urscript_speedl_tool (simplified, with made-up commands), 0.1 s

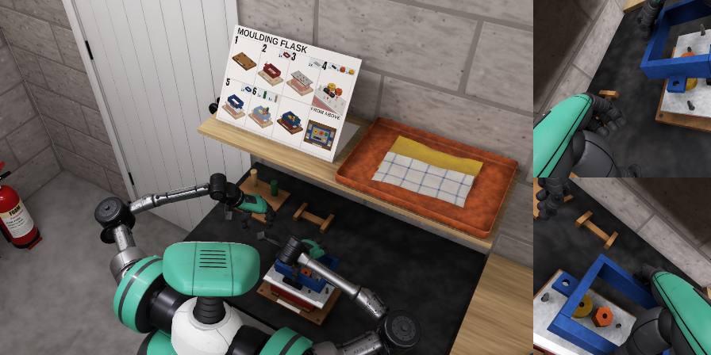R 54 1261 892, -3 100 -2, 55 3 83, 96, tips 14 -2 124, 21 123 111, 4 123 114, -13 123 112, -28 116 94. L -83 1253 1045, 0 100 0, -98 0 -21, 53, tips 15 -13 124, 21 -81 125, 4 -81 125, -13 -81 122, -27 -83 109. Base. Camera 2186, -3 70 71, 100 4 0

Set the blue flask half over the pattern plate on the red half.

right: speedl(in_tool([0.014, -0.020, 0.046, 0.00, -0.01, -0.07]), a=5)
right: rq_move(4)
right: set_thumb([0.000, 0.000, 0.000])
right: set_index([0.000, 0.000, 0.000])
right: set_middle([0.000, 0.000, 0.000])
right: set_ring([-0.010, -0.011, 0.004])
right: set_little([0.000, 0.000, 0.000])
left: speedl(in_tool([0.000, 0.000, 0.000, 0.00, 0.00, 0.00]), a=5)
left: rq_move(114)
left: set_thumb([0.000, 0.000, 0.000])
left: set_index([0.000, 0.000, 0.000])
left: set_middle([0.000, 0.000, 0.000])
left: set_ring([0.000, 0.000, 0.000])
left: set_little([0.000, 0.000, 0.000])
set_base([0.000, 0.000, 0.00])
